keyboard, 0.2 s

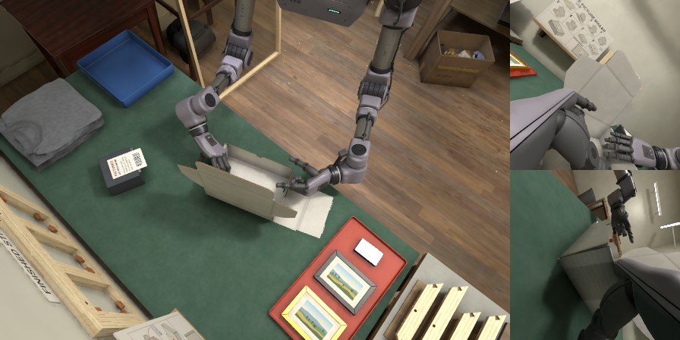R -121 1018 482, -17 80 -57, 89 -12 -43, 96, tips 15 -12 123, 26 105 124, 5 106 125, -16 106 122, -40 102 103. L 126 924 431, -91 11 39, 40 10 91, 70, tips 15 12 123, 26 -103 125, 5 -44 75, -11 -40 66, -27 -37 59. Base. Camera 1047, 3 90 43, 100 -3 0

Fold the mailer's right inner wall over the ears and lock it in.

R> d1 r3 i2 L> d19 r7 s8 k1 e1 l1 x4 thumb 0 -4 1 index 0 2 1
